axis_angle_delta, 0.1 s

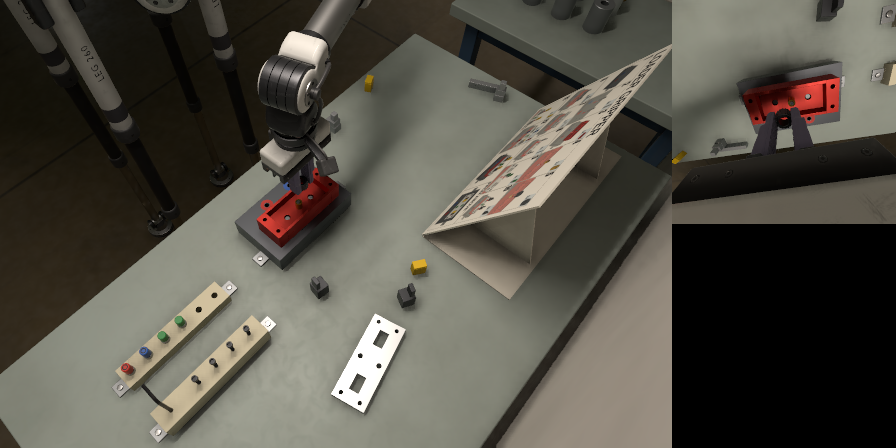R 637 -75 125, 0 1 -100, 4 -100 -1, 20. Base. Camera 1019 -389 823, -35 36 -87, 74 67 -2

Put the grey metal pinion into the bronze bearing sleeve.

position: 0.0 -1.2 -0.6; rotation: 0.00 0.00 -1.00 2.0; gripper: 0.0
